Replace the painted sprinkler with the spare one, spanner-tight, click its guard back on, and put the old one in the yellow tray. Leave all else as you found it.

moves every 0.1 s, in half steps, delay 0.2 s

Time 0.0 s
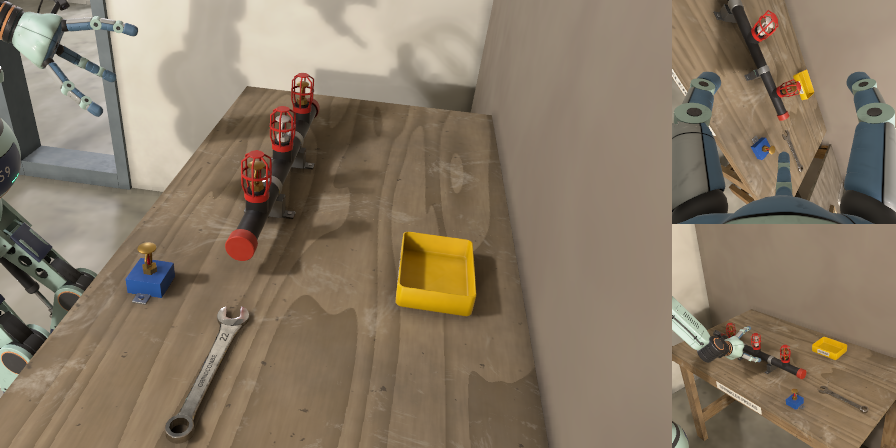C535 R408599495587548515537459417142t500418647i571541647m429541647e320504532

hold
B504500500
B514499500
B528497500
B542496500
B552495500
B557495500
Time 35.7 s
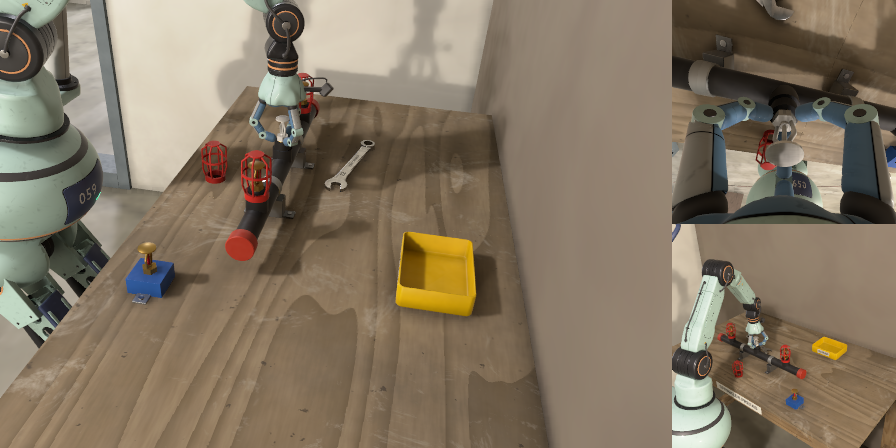C535 R477646535500600499459499409027t500478633i519511633m483510634e416523525

R500500502500450500500t500503498m507497495
R500500502500416500500t500504497i492494495m509497494
R501500502500398500500t500504498i491493494m509497494
R501500504500396500500i491490493
R499498504500396500500t500505498i493487493m506497497
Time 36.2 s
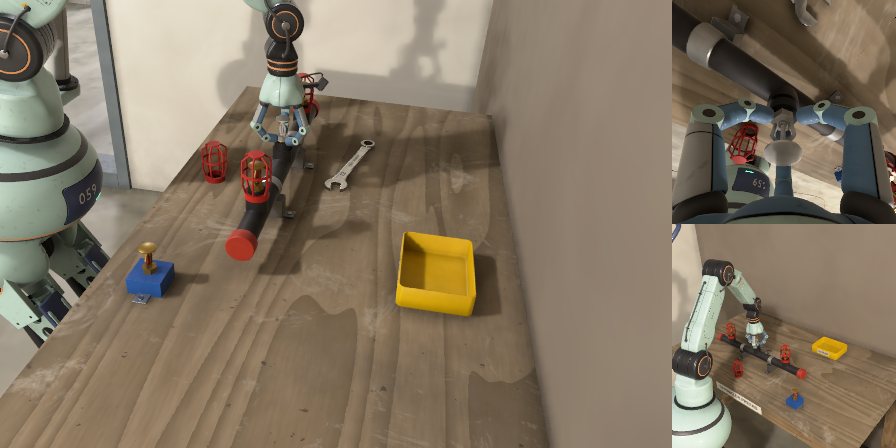C535 R477646535500600499505499400024t500479631i516515633m486508631e416523524

R499498506500394502500i496483494
R500498506500396502500
R500496508500396500500i501480494m504499498
R499496512500396500500t500507497i501478494m505499498
R498498510500396500500i496490496m506497498
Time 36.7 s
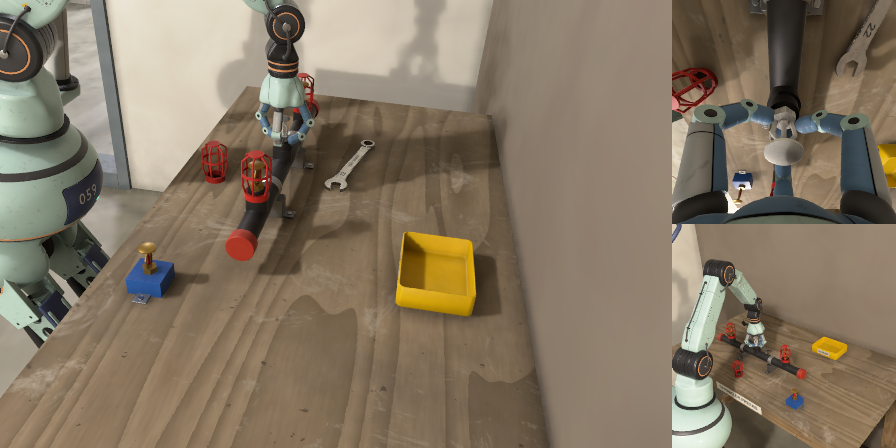C535 R478646534500600500590500457016t500481631i509514631m488506630e416523524

R496498509500394500500
R494498509500396500500
R492498506498396500500t500505497
R492498506498396500500m507496496
R491498504500396502500
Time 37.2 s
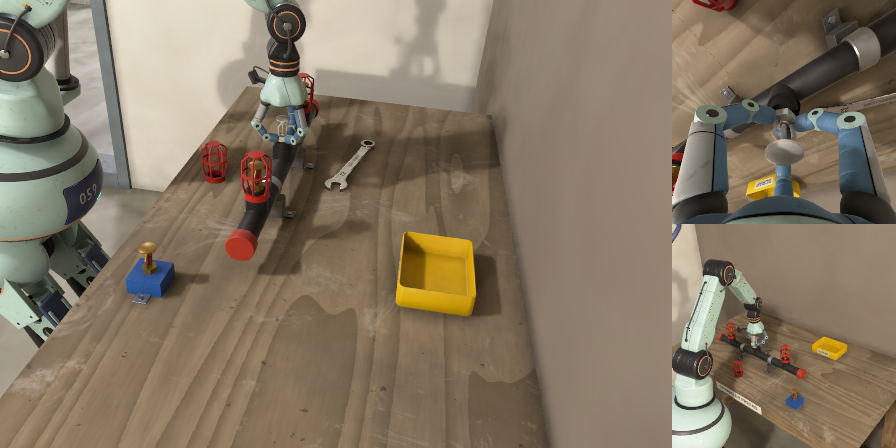C535 R479646535501600500586499552016t500482631i507514631m487506631e416523524

R491498502500396502500
R491498502498398501500
R490498499498396500500
R490498499500396500500
R492498498500396502500
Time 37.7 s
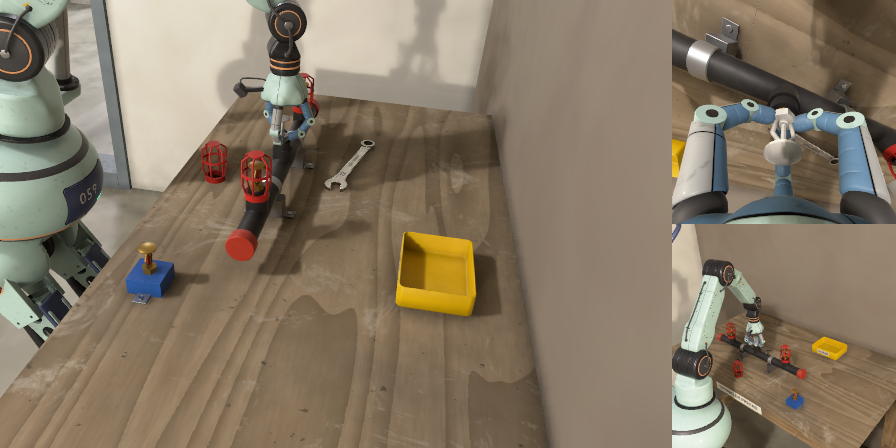C535 R479646536501600499505501600016t500482632i506514631m487506631e416523525

R493498496500398502500
R493498496500396500500
R495498495500396500500
R495498495500396500500t500506496i498491495m506497497
R497498495500396500500
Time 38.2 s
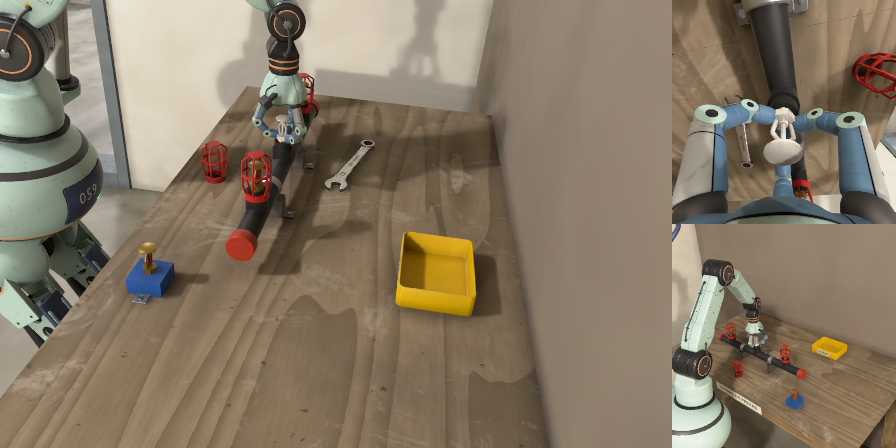C535 R478646536500600500426500567016t500482632i506514631m487505631e416523525

R500498494500404500500
R500498494500440500500
hold
hold
hold
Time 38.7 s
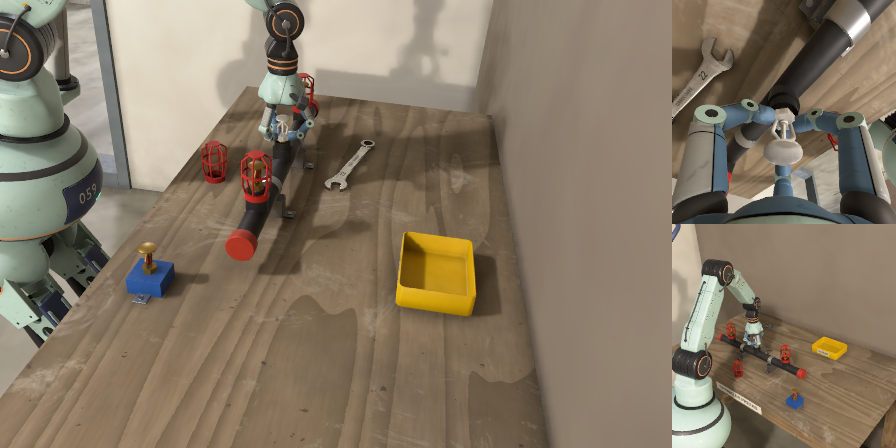C535 R477646536500600500400500498016t500481632i506514631m487505631e416523525

R500500498500500500500
hold
Ri497491495m505497498
hold
R500500500
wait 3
R500500500
hold
Ri497492495m504496498
hold
Rt500506497i497495496m503497499
R501498496500508500500t500502499i499498499m501499500
R503498495500522500500t500499500i501500500m499501500
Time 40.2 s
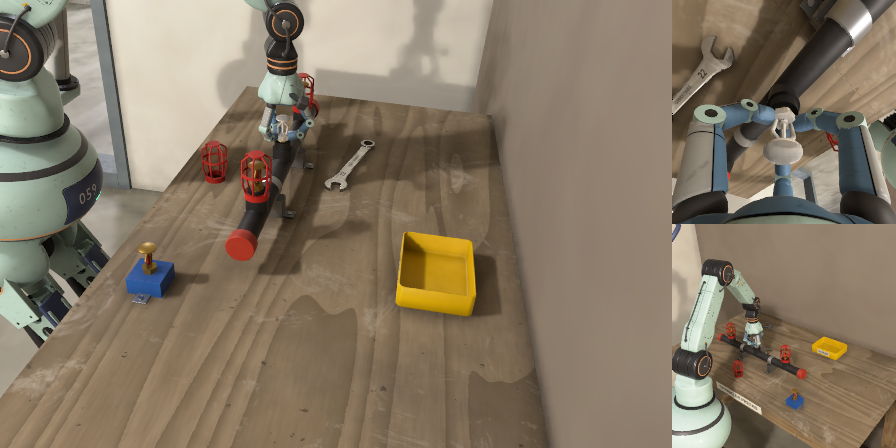C535 R477646536500600500400500498015t500481632i507513631m488504631e416523525

R501498494500556500500t500497500i503501500m498501500
R501498494500590500500t500495500i505502500m496502500
R501500496500606500500t500494500i510502501m493504500
R502500499500610500500t500495500i510499501m493504499
R502500500500608500500t500501500i508497501m494504499
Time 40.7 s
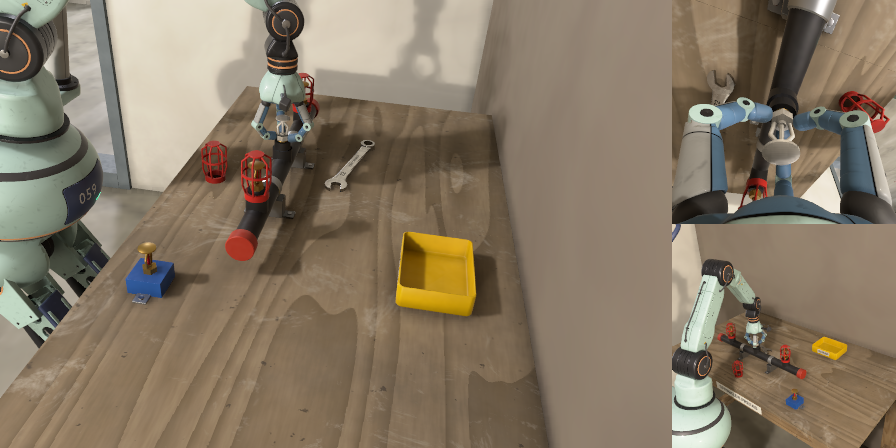C535 R477645535500600500412500547024t500477632i510515631m484509633e416523525

R500500500500610500500m498502500
R500500500500610500500i502498500m501501500
R500500500500608500500m502500501
R500500500500610500500
R500500500500610498500
